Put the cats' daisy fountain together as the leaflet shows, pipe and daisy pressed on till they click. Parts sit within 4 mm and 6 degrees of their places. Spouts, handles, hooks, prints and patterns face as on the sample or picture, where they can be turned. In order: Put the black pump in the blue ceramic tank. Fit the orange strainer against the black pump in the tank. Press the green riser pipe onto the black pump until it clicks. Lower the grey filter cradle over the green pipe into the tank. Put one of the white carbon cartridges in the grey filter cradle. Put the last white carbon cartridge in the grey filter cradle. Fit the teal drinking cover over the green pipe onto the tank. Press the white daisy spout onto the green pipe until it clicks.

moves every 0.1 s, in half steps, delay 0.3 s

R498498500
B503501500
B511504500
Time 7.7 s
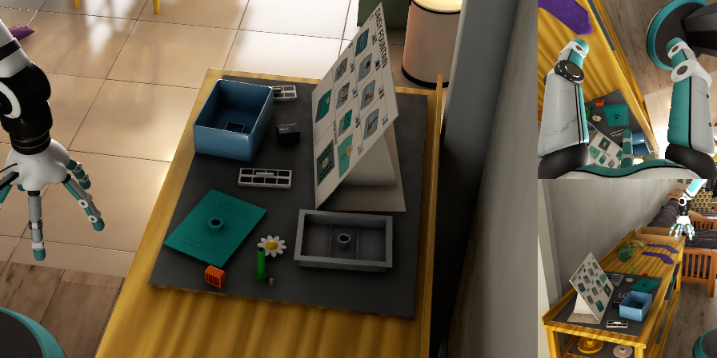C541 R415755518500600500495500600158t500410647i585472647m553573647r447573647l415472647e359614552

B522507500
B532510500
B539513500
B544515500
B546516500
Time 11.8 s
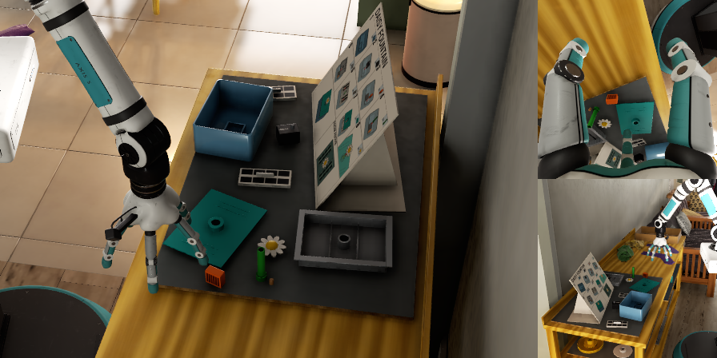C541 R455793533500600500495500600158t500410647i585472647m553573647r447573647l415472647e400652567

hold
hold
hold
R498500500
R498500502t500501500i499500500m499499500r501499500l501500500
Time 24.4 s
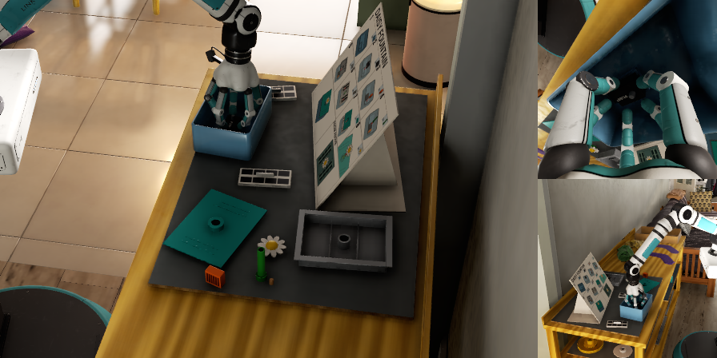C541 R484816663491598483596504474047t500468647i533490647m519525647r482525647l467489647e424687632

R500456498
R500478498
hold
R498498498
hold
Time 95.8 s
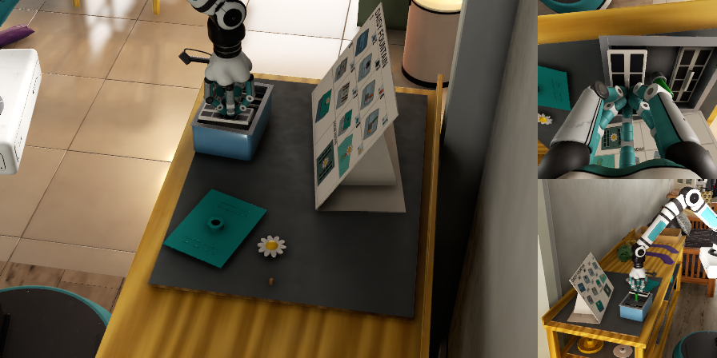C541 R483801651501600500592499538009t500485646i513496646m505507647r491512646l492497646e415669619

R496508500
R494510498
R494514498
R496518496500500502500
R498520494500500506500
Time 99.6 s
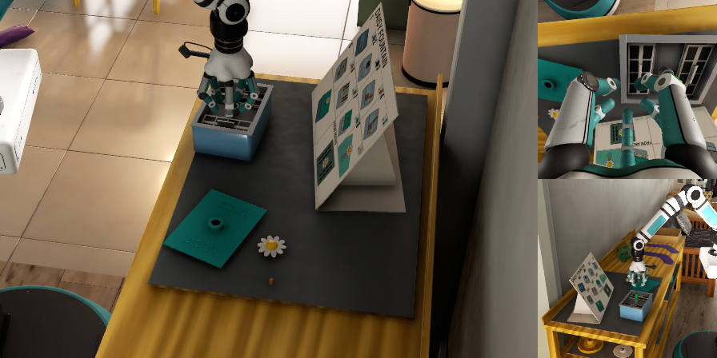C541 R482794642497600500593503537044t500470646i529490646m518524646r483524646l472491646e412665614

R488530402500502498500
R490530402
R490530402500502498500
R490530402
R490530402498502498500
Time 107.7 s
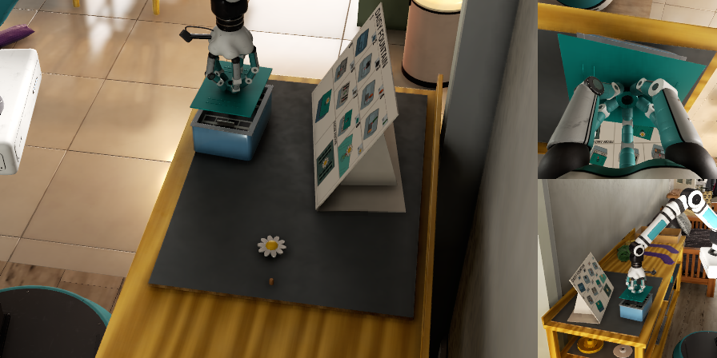C541 R484795665500600499584500555027t500478646i519494646m513517646r488517646l480493646e413670624

hold
hold
R498506498500500496500
R498518496500498494500
R498520496500498494500
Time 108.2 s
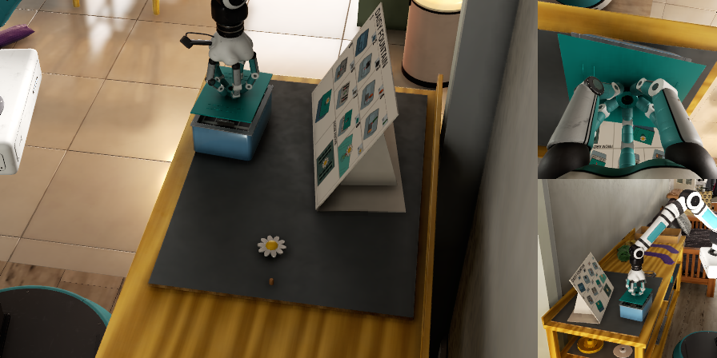C541 R484798665500600499584500555027t500478646i519494646m513517646r488517646l480493646e414672625

R498516498500498494500
R496512498
R496510498
R496504498
R496500500
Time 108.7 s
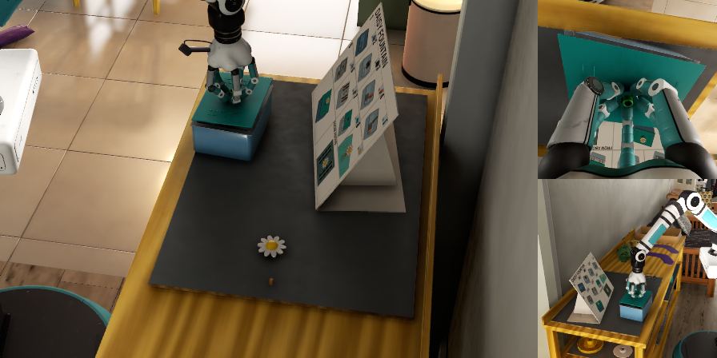C541 R484802665504600499583497556027t500478646i519494646m513517646r488517646l480493646e415672626

R496502500t501518490i480508487m488478485
R498506498500500502500
R502504496500500506500
R504502496500500506500
hold
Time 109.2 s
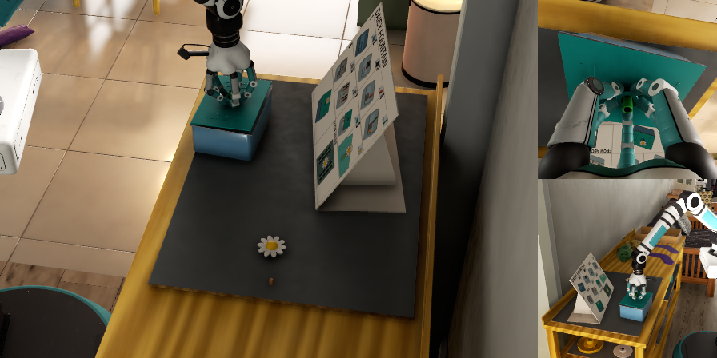C541 R483804665505600499583497556027t500478646i519494646m512517646r488517646l480493646e415673626

R498498498502500500500
hold
hold
Rt501514493i484506491m491482489r509482489l518507489
Rt500505498i494502497m497494497r503494497l506502497
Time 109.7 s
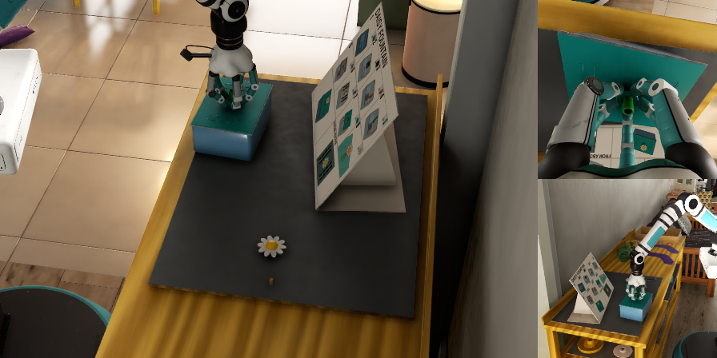C541 R483806665501600500583499556027t500478646i519494646m513517646r488517646l480493646e417675626

Rt500499500i501500500m500501500r500501500l499500500
hold
Rt500499500m500500499r500500499
Ri500500499r499500500l500500499
Rt500497500i502499500m502502500r498502500l498499500
Rt500495500i504499500m503503500r497503500l496499500
Rt500495500
Rt500496500m501501500r499501500
Ri501500500l499500500
R498490498
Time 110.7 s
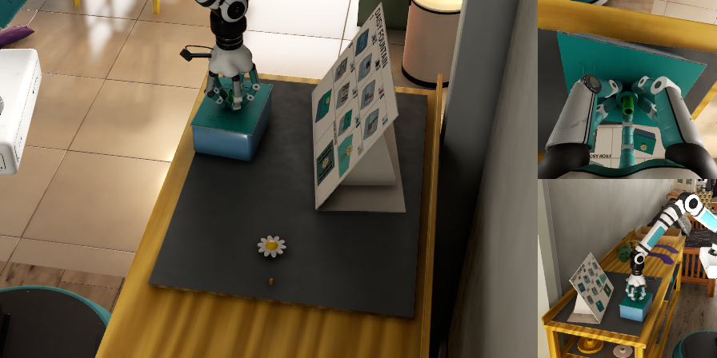C541 R483806665501600500583499556037t500473646i524492646m515521646r485521646l476492646e417675626

R498480498
R500470498t500501500i501499500m501501500r499501500l499499500
R500464498i502499500
R498454498l498500500
R498450498l499500500
R498456498
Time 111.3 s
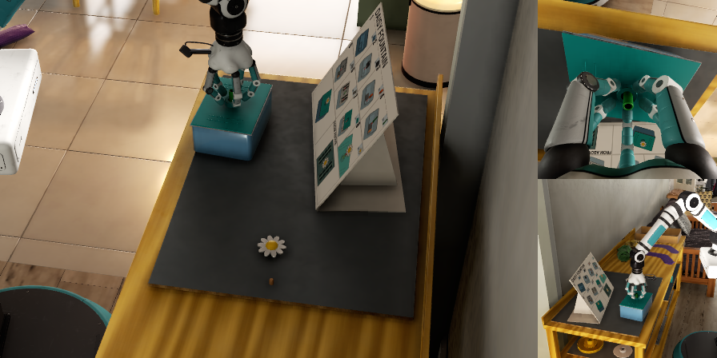C541 R483802665501600500583499556040t500470646i525492646m516522646r484522646l474492646e416673625

R498468498
R498482498
Ri501500500
hold
hold
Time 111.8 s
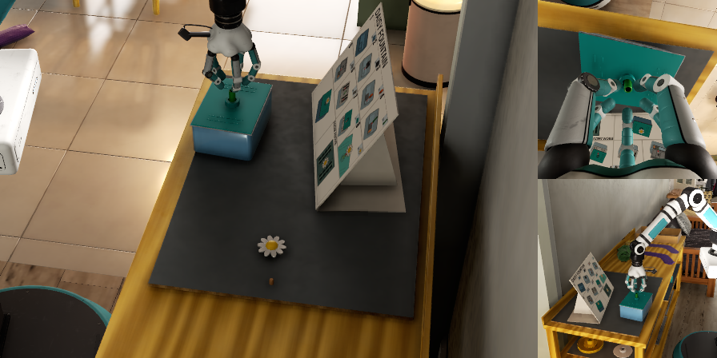C541 R483791665501600500583499556041t500471646i527491646m517523646r483523646l473491646e411668623

R503498482500498500500t500495500i504498500m503504500r497504500l495498500
R509498462500496500500t500492500i507497500m505507500r495507500l492497500
R513500433500494500500t500491500i509497500m505508500r494508500l491497500
R519506413500494500500
R522512401500494500500r498503500
R522518395500494500500
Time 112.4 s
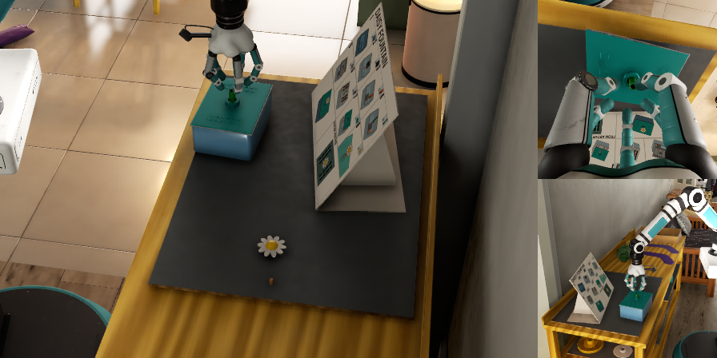C541 R485791661501600500582499557049t500467646i531490646m519526646r481526646l469490646e412668621

R524522395500494500500
R522524395
R522526395498498500500
R524524395498496500500
R524524395500496500500
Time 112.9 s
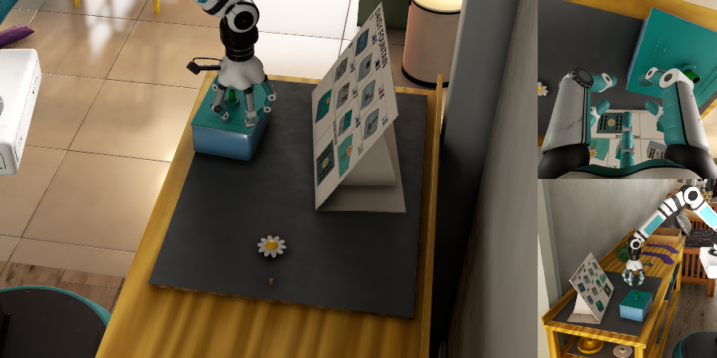C541 R491795635501600500579499562061t500461646i537488646m522531646r477531647l463488646e416667611

R524526395500496500500
R524528395500494500500
R526528395500490500500
R524528395498490500500
R522528397498490498500
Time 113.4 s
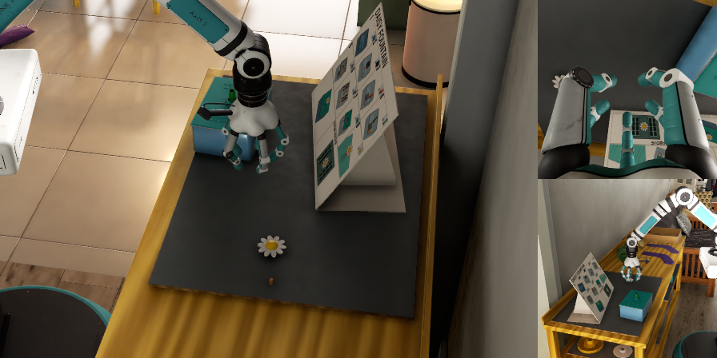C541 R498803607500600500576500564061t500461646i537488646m522531646r477531647l463488646e422671599

R520526403500492498500
R517524413500494500500
R511518436498494500500
R506512458
R503504480
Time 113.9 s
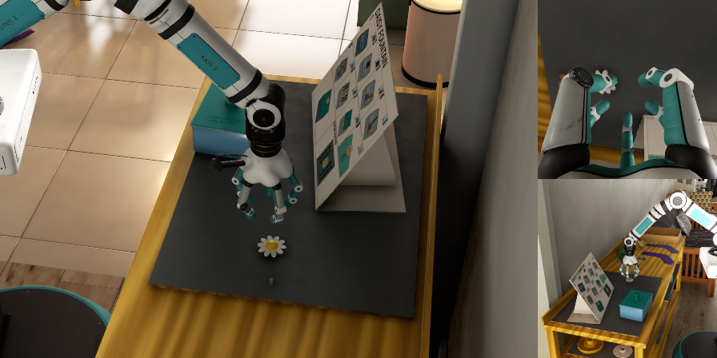C541 R504811579500600501571499571061t500461646i537488646m522531646r477531647l463488646e429679586

hold
hold
hold
hold
hold
hold
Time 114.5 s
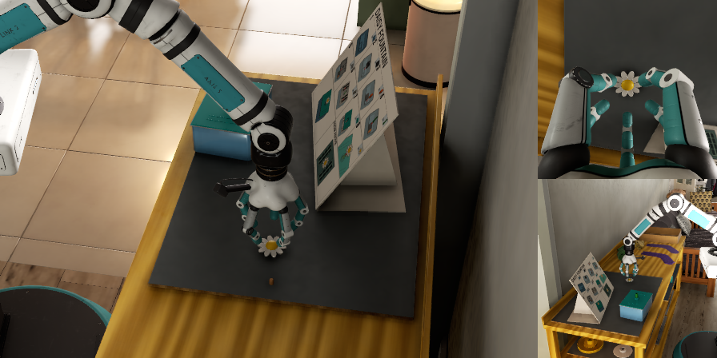C541 R507814569500600500569500573061t500461646i537488646m522531646r477531647l463488646e432683581

R498498500
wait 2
R498512500
R498528500
R498538500
R500538498
R498534498
R498524500
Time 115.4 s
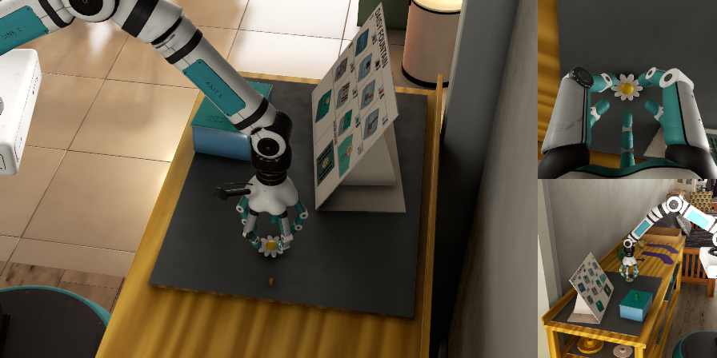C541 R506818569500600500569500573061t500461646i537488646m522531646r477531647l463488646e433685581

R498512500
hold
hold
Rm500499500r501499500l501501500
Rt500503500i497501500m498497500r503496500l504502500
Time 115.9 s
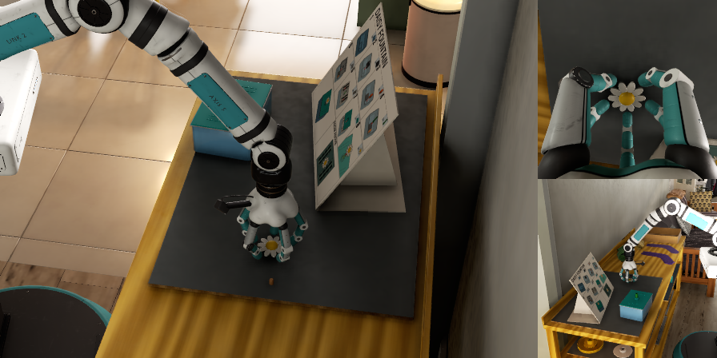C541 R507825569500600500569500573061t500461646i537488646m522531646r477531647l463488646e436690580

hold
Rt500503500i497501500m498497500r503496500l504501500
Rt500503500i497501500m498497500r503496500l504501500
Rt500503500i497501500m498497500r503496500l504501500
Rt500503501i497501501m498497500r503496500l504501500
Rt500503501i497501501m498497500r500499500l499500500
Rt500499500i499500500m500501500l499500500
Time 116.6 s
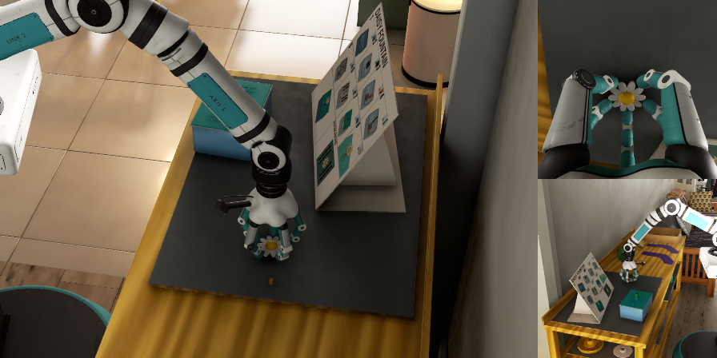C541 R507825569500600500569500573051t500466646i533489646m520527646r481526647l468490646e436690580

Rt500507497i490503496m494492496r507490495l511504496
Rt500514493i480506490m488483490r514481489l522507490
Rt500520491i474509486m483477486r518475484l528509485
Rt500518492i476508488m485480488r517477485l525509487
Rt500512495i483507492m489487493r512483490l518507491
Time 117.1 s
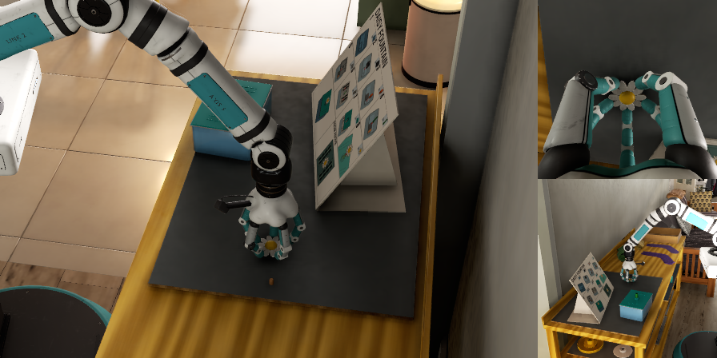C541 R507825569500600500569500573045t500468646i530490646m518525646r482524646l471490646e436690580

Rt500505498i489505495m492491495r509489494l513505494
Rt500502500i494503498m495495498r506492497l508503497
Rt500501501i496503499m496497499r504494498l506503498
R498498500
R498486500
R496468502
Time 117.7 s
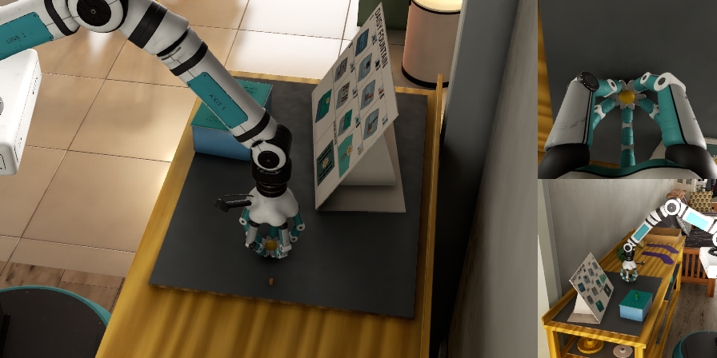C541 R507825569500600500569500573039t500472645i528490645m517522645r484522646l473490646e436689580

R493448520500498500500t500502499i495503498m496496498r505494497
R490436542i494503497m495495497r506493496l508504496
R485436569500496500500t500503498i492504497m494494497r507491496l509504496
R479444587500494500500t500504498i491504496m493493496r507490495l510505496
R478452597500494500500t500505497i490505495m493492495r508490494l511505494
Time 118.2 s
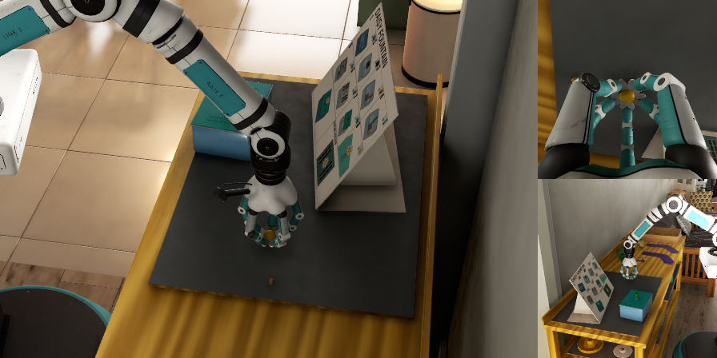C541 R506817572500600500568500573039t500472646i528490646m517522646r484522646l473490646e433685582

R478456599500494502500t500506497i489505495m492491495r509489494l513505494
R478462601500494502500t500507497i488505494m491490494r509488493l514506493
R478466601500494500500t500508497i486506494m491489494r510487493l515506493
R478468601502494500500i485506493m490488493r511486491l516507492
R478468603502494502500t500509496i484507492m489487492r511485491l517507491
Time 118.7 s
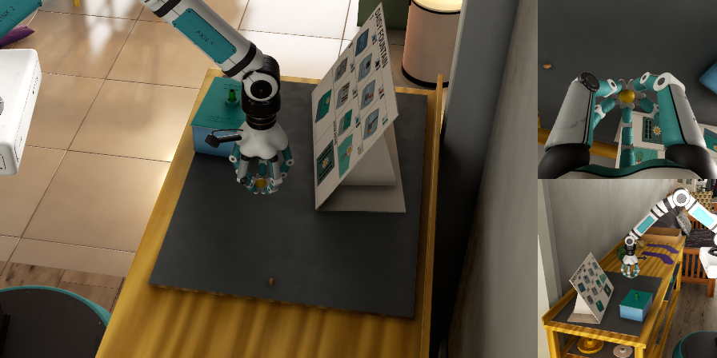C541 R501803597500600499564501577039t500472645i528489646m517522646r484522646l473490646e425673593

R476470603500496502500t500510495i483507491r512484490l519507490
R476468601500496500500t500511495i482508491m488486491r512483490l520508490
R476468601502494500500t500512494i481508490m487485490r513482488l521508489
R478468601i480508489m486484489r514481488l522508488
R478470603500496500500t500513493i479509488m486483488r514480487l523509487
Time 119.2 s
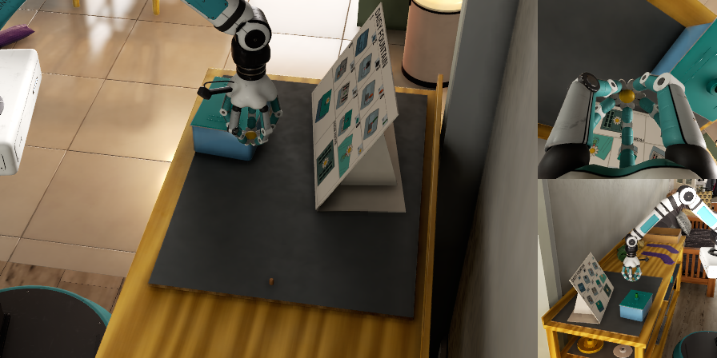C541 R495795626499600498561502580038t500473645i528489646m517521645r484521646l473490646e419669606

R478476601500494500500t500514493i478509488m485482488r515480486l524509487
R478484597t500515492i477509487m484481487r516479485l525509486
R481492587502496502500t500516492i476510486m484480486r516478484l526510485
R485498565
R490502540500496500500
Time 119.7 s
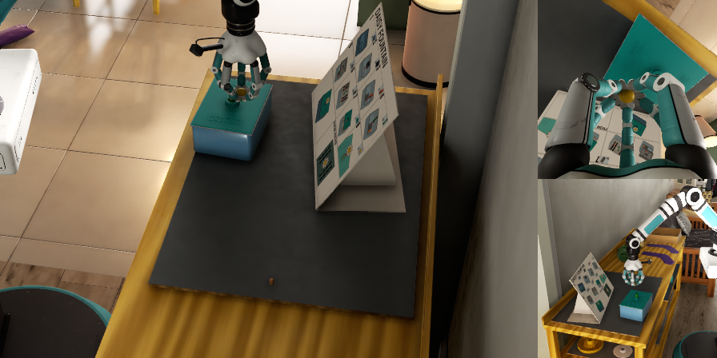C541 R489788654499600498557502582038t500473645i528489646m517521645r484521646l473490646e414667617

R495500518
R496498504502500500500
hold
hold
hold
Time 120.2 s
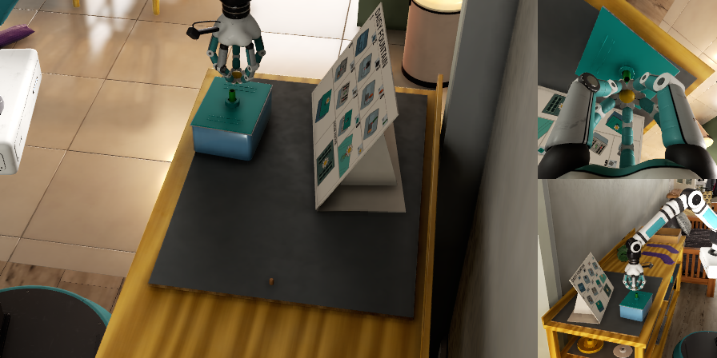C541 R486788667499600498555502584038t500473645i528489646m517521645r485521646l473490646e413670624

hold
R498498496
hold
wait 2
R496500494506500500500
R494504488512500498500
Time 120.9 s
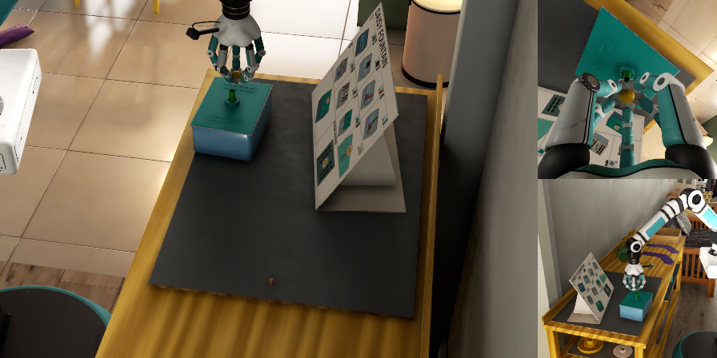C541 R486788667499600499555502584038t500473645i528489646m517521645r485521646l473490646e413670624

R487508484518500497500
R485510485520500499500
R489516486516502499500
R494520490512502498500
R496516496506500500500
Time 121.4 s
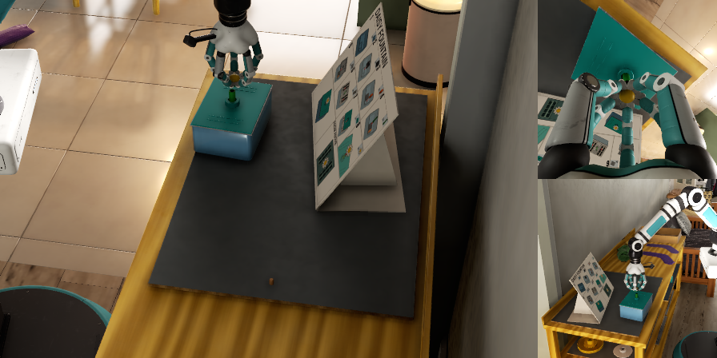C541 R485790665500600509555493583038t500473645i528489646m517521645r485521646l473490646e412668621

R498508500
R498504502
R498500504
R498500504498500500500
R500500502494500500500
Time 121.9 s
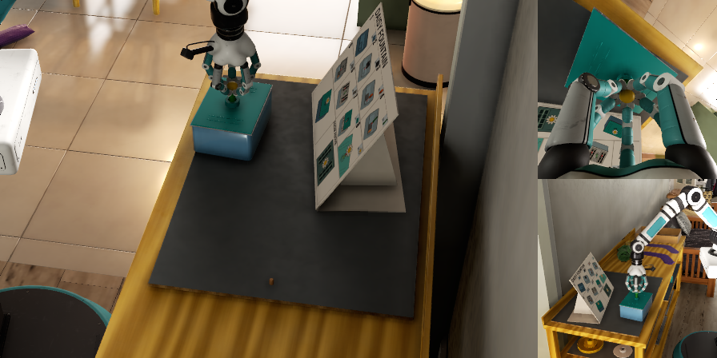C541 R484794664500599515555487582038t500473645i528489646m517521645r485521646l473490646e413667619

R500502502486500501500
R498504504480500503500
R498506504478500503500
R500506502480500501500
R498504500488500500500
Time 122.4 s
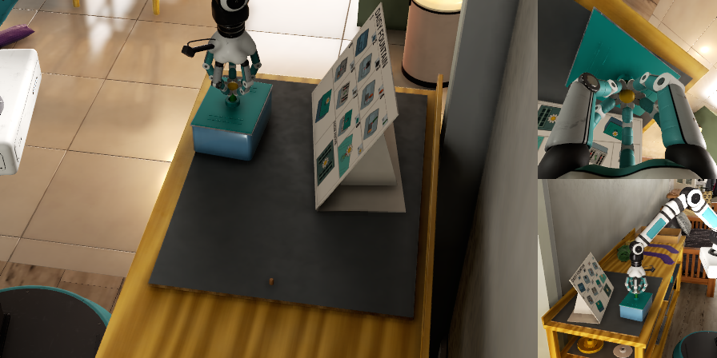C541 R484795665499600508555494583038t500473645i528489646m517521645r485521646l473490646e413669621

hold
hold
R498506498
R498510498
R498516498
R498520498
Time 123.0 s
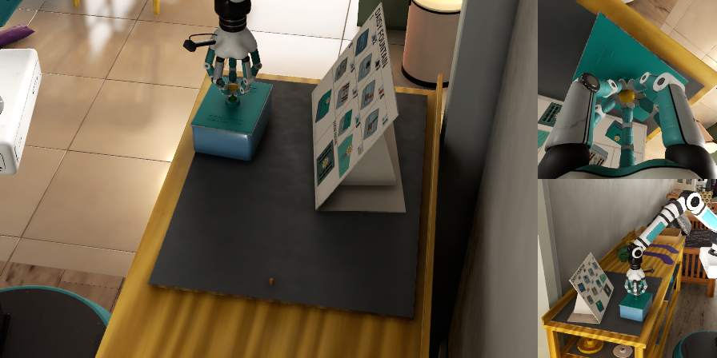C541 R484796666498600496556504583038t500473645i528489646m517521645r485521646l473490646e415672626

R498524498
R498528496
R496528496
hold
hold
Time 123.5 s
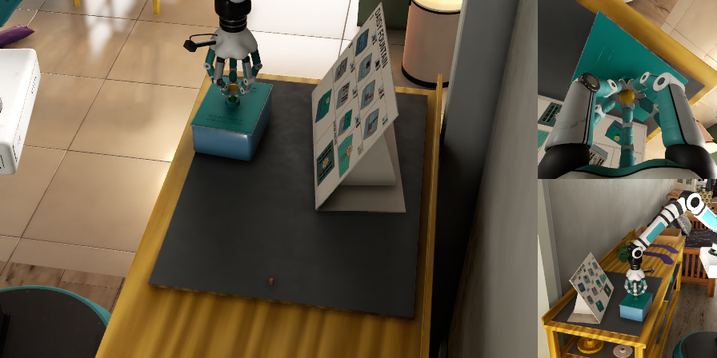C541 R484796666498600496556504583038t500473645i528489646m517521645r485521646l473490646e415673626

R498516496
R498506496
R498498496
R498490496
R498488498
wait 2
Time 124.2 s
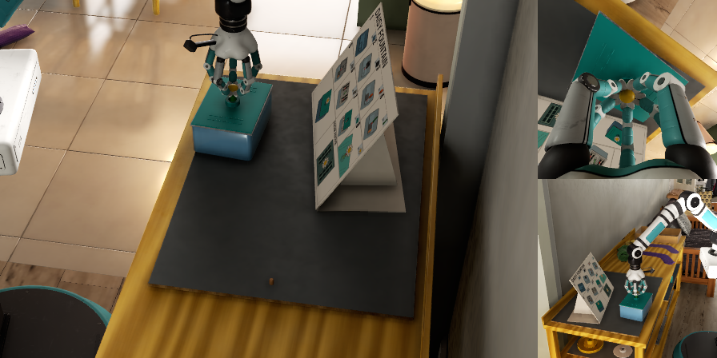C541 R484796666498600496555505583038t500473645i528489646m517521645r485521646l473490646e415673626

hold
R498498498t500524486i466513476m478472476r522470474l536513475
R498504498t500525485i464514475m477471475r523468473l537513473
Rt500518490i472511483m482478483r517476482l528510482
Rt500503498i491505496m494494496r504493495l509504495
Rt500492501i506500500m503507500r495507500l493499500
